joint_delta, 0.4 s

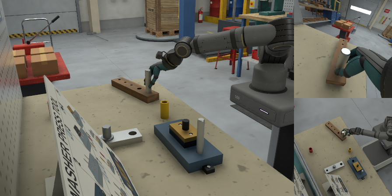R joints -57 65 -84 110 57 32 58, 545 -137 67, 49 0 -87, 0 -100 0, 17, tips 13 23 104, 20 53 105, 6 53 105. Torso joints 534. Base. Camera 928 846 442, -33 -86 -38, -93 37 -3

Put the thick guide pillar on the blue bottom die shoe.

R489488466491477531504485t501516495i499492497m499490496 B500500500
